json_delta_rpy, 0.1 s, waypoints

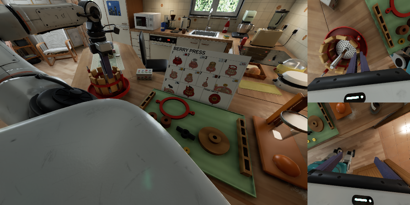R 330 -280 347, 0 0 -100, 0 -100 0, 128. L 186 629 180, -1 0 -100, 15 -99 0, 11. Base. Head 58 44. Camera 114 70 471, 38 61 -70, 85 -53 0

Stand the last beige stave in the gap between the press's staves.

{"right": {"position": {"x": -0.2, "y": -0.4, "z": -0.1}}, "left": {"position": {"x": 0.0, "y": 0.0, "z": -15.0}, "rotation": {"roll": -0.2, "pitch": 0.1, "yaw": 0.1}, "grip": 0.00}, "head": {"pan": -0.1, "tilt": 0.0}}
